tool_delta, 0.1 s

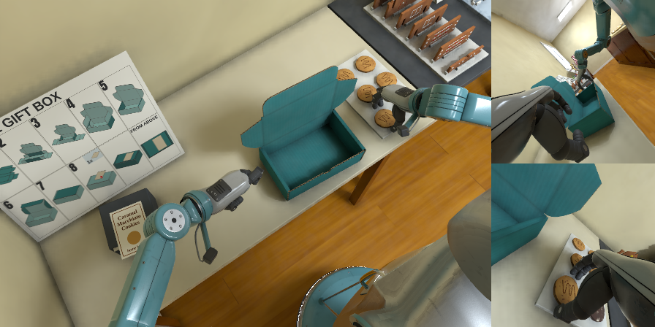R 311 878 523, 0 100 1, -40 -1 91, 64, tips 15 7 125, 21 86 125, 4 86 125. L -44 780 287, 30 91 29, -66 42 -63, 22, tips 17 -21 107, 17 -73 107, 7 -44 74. Base. Camera 900, -6 91 41, 100 6 0

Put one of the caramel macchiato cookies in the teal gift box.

R500499502501500500491t500505500i500494500m501495500 L500500500500500500499t500500500i500500500m500500500 B500500500
